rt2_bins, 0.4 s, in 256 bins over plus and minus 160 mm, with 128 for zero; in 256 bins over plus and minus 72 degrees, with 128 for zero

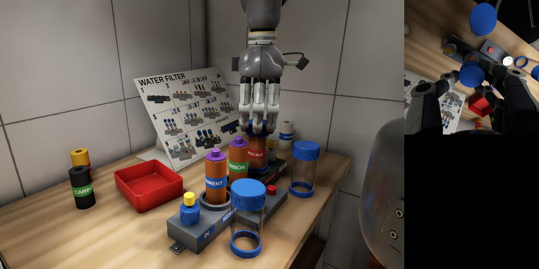R 567 1 896, 0 1 -100, -87 50 0, 51, tips 0 -38 175, 30 23 178, 0 37 178, -30 17 177. Camera 41 310 1081, 90 -28 -34, -31 -95 -3

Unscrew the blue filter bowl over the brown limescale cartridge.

0 128 128 128 128 128 147 162 128 102 136 128 144 133 128 146 132 128 142 133
